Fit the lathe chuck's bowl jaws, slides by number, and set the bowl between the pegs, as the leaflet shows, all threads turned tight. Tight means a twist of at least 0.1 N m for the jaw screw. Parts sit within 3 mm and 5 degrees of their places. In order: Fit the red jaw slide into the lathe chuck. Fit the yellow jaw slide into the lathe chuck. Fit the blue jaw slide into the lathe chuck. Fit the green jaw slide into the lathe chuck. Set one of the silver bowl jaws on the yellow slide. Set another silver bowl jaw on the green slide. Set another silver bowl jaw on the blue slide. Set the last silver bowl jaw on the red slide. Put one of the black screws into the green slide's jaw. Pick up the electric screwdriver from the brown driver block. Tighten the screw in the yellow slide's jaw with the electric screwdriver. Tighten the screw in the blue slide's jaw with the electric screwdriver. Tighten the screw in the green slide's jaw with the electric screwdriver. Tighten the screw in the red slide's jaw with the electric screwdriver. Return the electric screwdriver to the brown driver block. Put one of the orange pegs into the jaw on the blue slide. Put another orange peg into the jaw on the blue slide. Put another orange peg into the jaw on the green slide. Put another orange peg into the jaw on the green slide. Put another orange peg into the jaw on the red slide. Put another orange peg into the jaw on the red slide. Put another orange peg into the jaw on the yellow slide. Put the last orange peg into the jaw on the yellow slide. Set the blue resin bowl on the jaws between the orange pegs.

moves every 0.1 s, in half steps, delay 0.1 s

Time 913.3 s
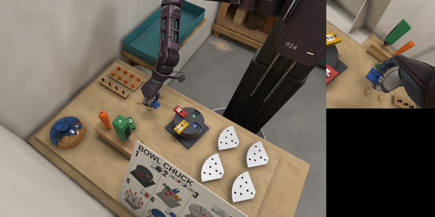C559 R493686371500600500434500425024t513520605i520556605m506556605r491536547l482535543e517607445

R524486487500458500500
R524488487500456500500
R524488487500456500500
R524488487500456500500
R524488487500456500500
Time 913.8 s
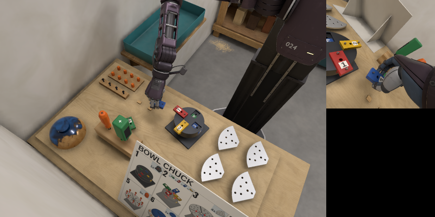C559 R498684368500600500464500407024t513520605i520556605m506556605r491536547l482535543e517605446

R526488487500456500500
R526488485500456500500
R526490487500456500500
R526490487500456500500
R526490487500456500500
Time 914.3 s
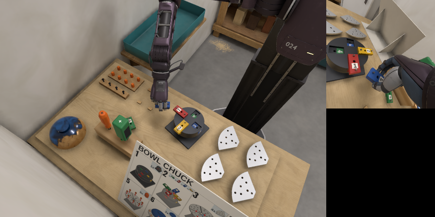C559 R503681365500600500500500400024t513520605i520556605m506556605r491536547l482535543e517605443

R526488487500456500500
R522490489500464500500e494498481
R513494494500480500500e496498485
Re499496496
hold
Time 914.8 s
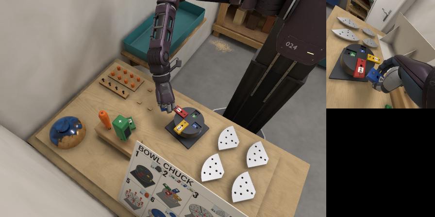C559 R508680362500600500530500404024t513520605i520556605m506556605r491536547l482535543e515605439

hold
R510494497500484500500
R519492490500468500500
R524492487500458500500
R526492485500456500500
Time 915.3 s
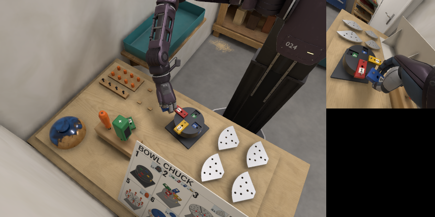C559 R509679362500600500539500408024t513520605i520556605m506556605r491536547l482535543e515605438

R524492487500456500500
R526492487500456500500
R524492489500456500500
R524490487500458500500
R526492487500458500500e495498459
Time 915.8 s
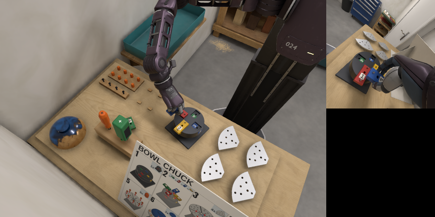C559 R515678358500600500569500428024t513520605i520556605m506556605r491536547l482535543e514606431

R526494487500458500500
R526494489500456500500
R524494489500456500500
R524494487500456502500
R524496487500458502500
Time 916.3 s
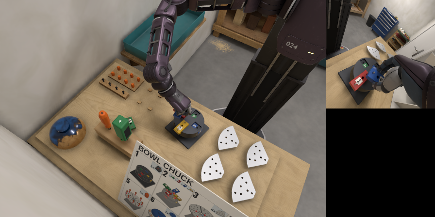C559 R520677355501600500590499457024t513520605i520556605m506556605r491536547l482535543e513607421

R526496489502458500500
R526496489502458500500e503498458
R526496489500456500500e504498456
R524496487500458500500e506494456
R524498489500458500500e506490450
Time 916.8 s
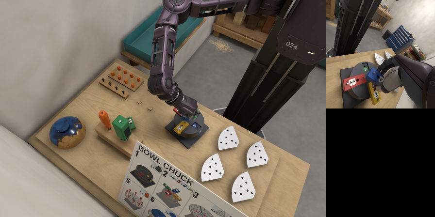C559 R525676352500600500600500492024t513520605i520556605m506556605r491536547l482535543e513607411

R526498487500456500500e509480445
R526502487500456500500e511482443
R526502487500458502500e512488451
R526502489500458500500e514486451
R523504491500458500500e516488452
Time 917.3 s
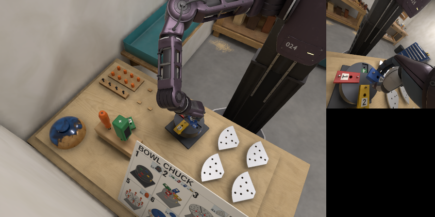C559 R531677349500600500596500528024t513520605i520556605m506556605r491536547l482535543e516604398

R524508489500456500500e519492450
R524512487500456502500e521494450
R524520489500458502500e523496449
R524522489500462500500e525498451
R519528494500472500500
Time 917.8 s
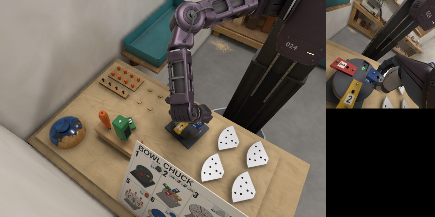C559 R536680346500600500580500560024t513520605i520556605m506556605r491536547l482535543e520602386

R512528498500482500500
R506522499
R504510499500496500500
hold
hold
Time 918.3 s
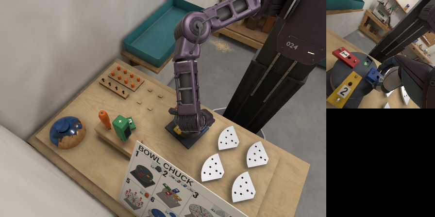C559 R538685345500600500570500571024t513520605i520556605m506556605r491536547l482535543e523605380

hold
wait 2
R504504503500498502500
R505510505
R505514505
R504514503500498500500
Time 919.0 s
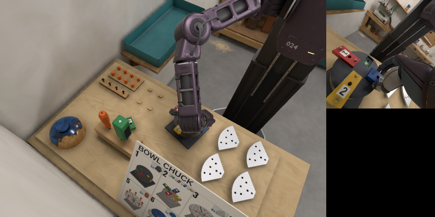C559 R538687346500600500569500572024t513520605i520556605m506556605r491536547l482535543e523605380

hold
R504504501
hold
hold
hold
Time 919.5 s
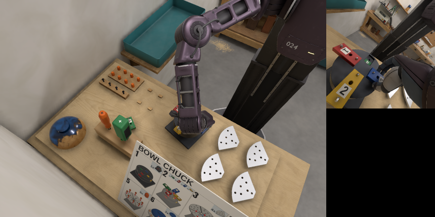C559 R538689346500600500569500573024t513520605i520556605m506556605r491536547l482535543e524607379

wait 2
R502502500
R502506500t501510497i499497499m500496498
Rt500503500i500499500m500498500
Rt500499500i500501500m500501500
Rt500497500i500503500m500503500
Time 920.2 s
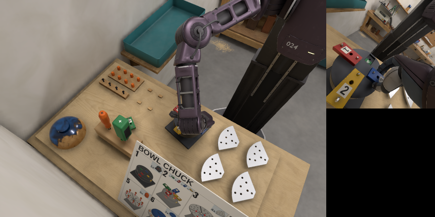C559 R538690346500600500569500573025t513520604i520557605m506556605r491536547l482535543e524608379

R502500500t500495500i500504500m500505500
Rt500496500i500504500
Rt500498500i500503500r500500501l500500501
hold
hold
Rr500499501
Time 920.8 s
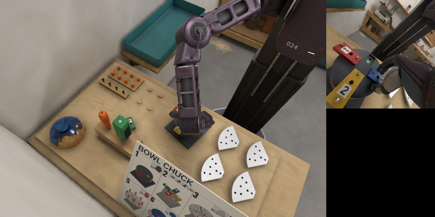C559 R538690346500600500569500573034t513515605i520562605m506561605r491536548l481535544e524608379

R504496501
R504482503
R502468502500502500500t500497500i500503500m500504500r500500502l500500501
R495464505500510500500l501498503e490470513
R491468509502520500500t500498500r500498503e487476519
R484472514502530502500r500498503l500500502
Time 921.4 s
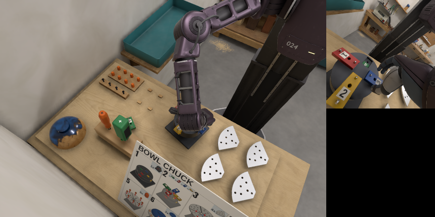C559 R538685346500600500571500570040t513513605i520565605m506565605r492535550l482533546e523605381

R480476517504538503500r500499503l500500501
R475476519504542501500t500501500l500500501
R473478519504544501500r500500502l500500501
R473480519502542500500l500500501
R476482517502542500500l500500501
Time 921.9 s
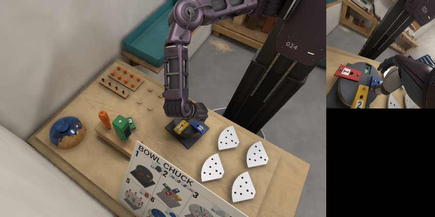C559 R532679350499600503590499543040t513513605i520565605m506565605r492533554l482533548e518601390

R476484517502542500500r500501501l501500501
R474484517504544501500l501500501
R474484517504544501500l500500501e491490539
R474484515504544501500l500500501e488496543
R474486513502542500500
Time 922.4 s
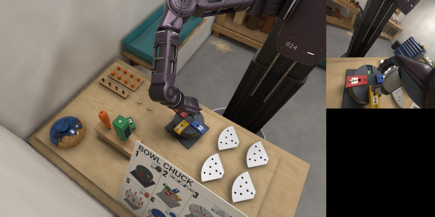C559 R526676354501600505599498512040t513513605i520565605m506565605r492534555l482533549e515600401

R474486513502542500500
R474488513502542498500
R474488513502542498500e494506546
R472488512502544498500e494510546
R472488511504544499500
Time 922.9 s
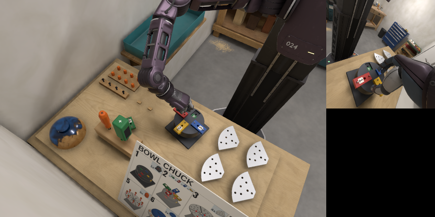C559 R518673358504600507596498473040t513513605i520565605m506565605r492534555l482533550e513600412

R473488509502544498500
R475490509502542498500
R473492509502542498500e499508542
R471490508502542498500
R471492508502542498500
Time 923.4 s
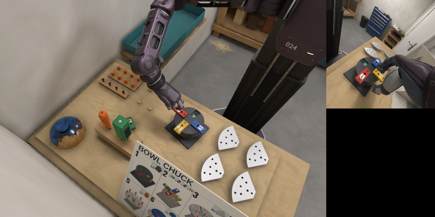C559 R512670359508599507583497444040t513513605i520565605m506565605r492534555l482533550e513601421

R473492507500542498500
R473494507500544498500
R475494505500540498500
R483496504502528498500
hold
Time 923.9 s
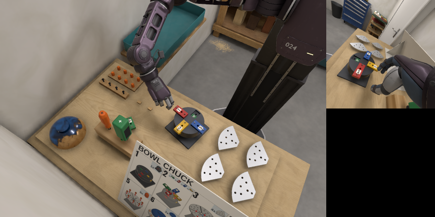C559 R504669361513599504556496417040t513513605i520565605m506565605r492534555l482533550e513602430

R502498500
hold
hold
R492498501500516500500
R479496503500532498500
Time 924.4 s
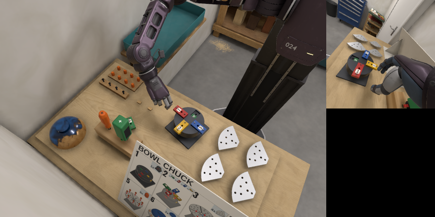C559 R504669361513599504553497415040t513513605i520565605m506565605r492534555l482533550e513602431

R471496504500542498500
R471496504500542498500
R471498502500544498500
R472498500498544498500
R472500500498542498500
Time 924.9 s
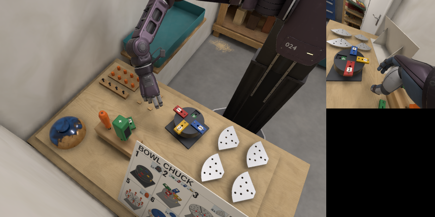C559 R496668362516599500521496402040t513513605i520565605m506565605r492534555l482533550e514602436

R472500500498542498500
R472502500500544498500
R472502498500544498500
R472504498498542498500
R472504496498542498500
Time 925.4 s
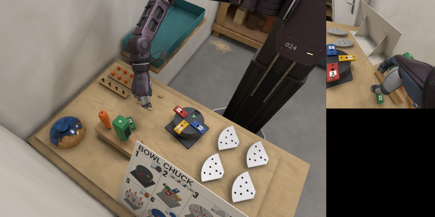C559 R489669362517598493485496401040t513513605i520565605m506565605r492534555l482533550e515602440

R472508496498542498500
R472508496498544498500
R472510494498544498500
R472512494498544498500
R471516494498544500500
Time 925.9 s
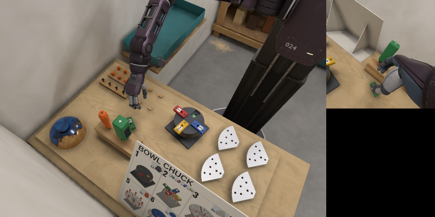C559 R481671361515598486451495413040t513513605i520565605m506565605r492534555l482533550e515601440

R471520494498544500500
R473524490496544499500
R473530490496544497500
R473542490496544497500
R471550490498544500500
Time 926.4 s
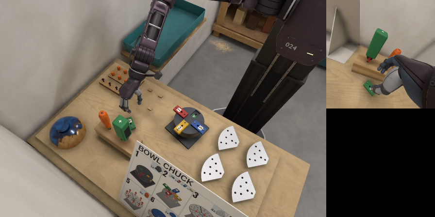C559 R474677359510597479424494436040t513513605i520565605m506565605r492534555l482533550e514599434

R473568492498540500500e503576480
R477580493498536500500e505580474
R484578498498524500500e506564471
R494556497498512502500
R500532498
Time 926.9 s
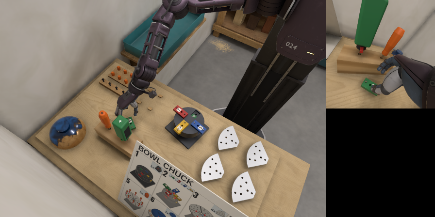C559 R468694357505597475409494459040t513513605i520565605m506565605r492534555l482533550e514614427

R502514500
hold
hold
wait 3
R502516500
R502534498
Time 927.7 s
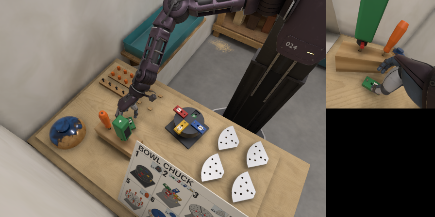C559 R468697357504597475409493459040t513513605i520565605m506565605r492534555l482533550e514617425

R504546499
R502544498500502502500t500505500i500495500m500495500
R502538500
R504528501t500505500i500494500m500495500
R504514501t500505500i500494500m500495500
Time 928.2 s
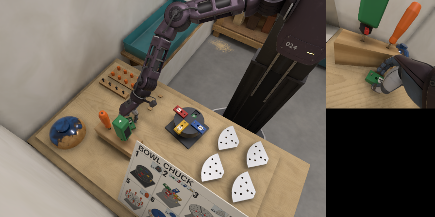C559 R468707357503597475409493460031t513517605i520561605m506561605r492534555l482533550e516624422

Rt500505500i500494500m500495500
Rt500502500m500495500
R502500500i499498499m499499499
Rt500507499i499496499m499498499r500500499
Rt501513497i499495498m499496498r500500497l500500498
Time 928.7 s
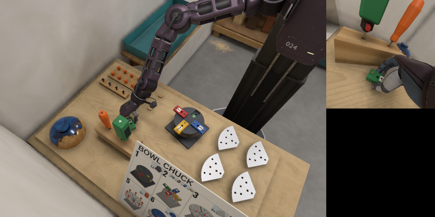C559 R468708357503597475409493460026t513519605i520556606m506557606r492534555l482533550e517625421

Rt501514496i499493498m500495498l501500498
hold
Ri499492498m500494498r500500498l501500498
Rr500500498
Rr500500498l500500498
R502488500
R502472500t501513497r500500498l500500498
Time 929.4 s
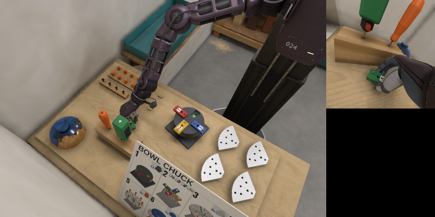C559 R468709357503597475409493460024t512520604i520556605m505557605r492534551l482533546e517626421

R502444498
R506416497500500500500
R509390495500504500500r500501498l500501499e485432534
R515378490500508500500e489432535
R525380481500514500500e494444528
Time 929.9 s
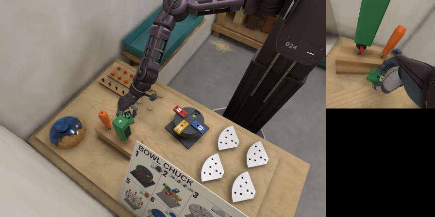C559 R468691356503597475408493462024t512520604i520556605m505557605r492534548l482534544e514616426

R536384472500522500500e496458514
R548402460500530500500
R557432453500536500500
R561470448500540500500
R562504446500542500500r500501499l500501499
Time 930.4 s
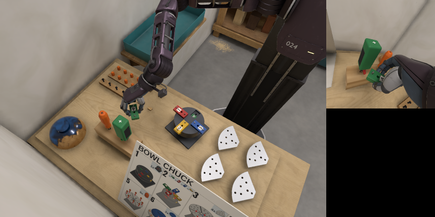C559 R478669348497597475402493483024t512520604i520556605m505557605r492534548l482534544e513607428

R552528454500536500500
R539538467500524500500e504522440
R522532485500512500500e503510462
R511516495e502506486
R504502501e501502496
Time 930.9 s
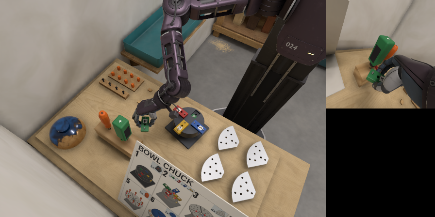C559 R486676340492597476400493505024t512520604i520556605m505557605r492535547l482535543e513611413

hold
hold
hold
B495505495
B486515485
B476527474
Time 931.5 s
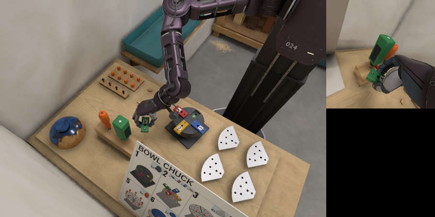C559 R486676340492597476400493505024t512520604i520556605m505557605r492535547l482535543e514611413

B468536465
B462543459
B459547455
B458548453
B460546454
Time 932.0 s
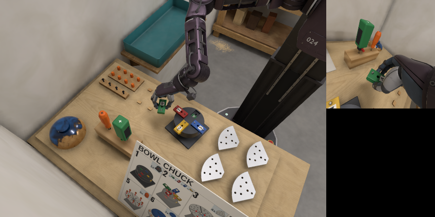C559 R502676359489597477402493516024t512520604i520556605m505557605r492535547l482535543e539611431

B465540460
B471533468
B478524477
B488512488
hold
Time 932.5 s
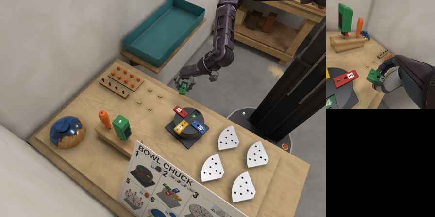C559 R525676383486597479405493530024t512520604i520556605m505557605r492535547l482535543e569611446

hold
hold
hold
hold
hold
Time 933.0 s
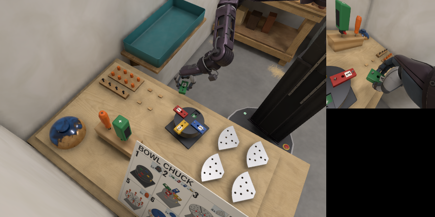C559 R524677384486597479405493531024t512520604i520556605m505557605r492535547l482535543e570611447

hold
hold
hold
hold
R504496499
